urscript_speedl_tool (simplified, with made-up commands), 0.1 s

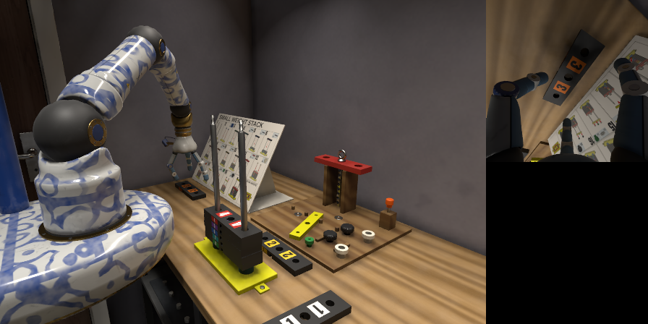R -219 361 1101, 1 100 0, 85 -1 53, 124, tips 0 -41 147, 73 42 146, -73 42 145. Base. Camera 431, -1 28 96, 100 3 0

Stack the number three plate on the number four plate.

speedl(in_tool([0.000, 0.000, 0.000, 0.00, 0.00, 0.00]), a=5)
rq_move(2)
set_thumb([0.000, -0.077, -0.005])
set_index([-0.011, -0.008, 0.008])
set_middle([0.000, 0.000, 0.000])
set_base([0.000, 0.000, 0.00])
